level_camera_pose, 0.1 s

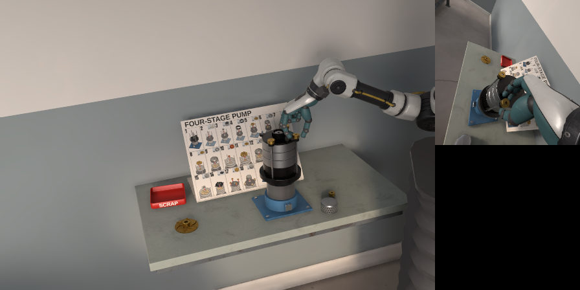R 197 597 1307, -1 100 0, -97 -1 26, 26, tips 15 26 124, 24 67 125, 6 66 125, -10 40 63, -22 39 56. Base. Camera 880, -4 43 90, 100 9 0
R549649577499600500403499526026t500500500i500500500m500500500r500500500l500500500 B500500500

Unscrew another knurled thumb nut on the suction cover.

R549649577500600500427500568027m500501500r500500502l501499501
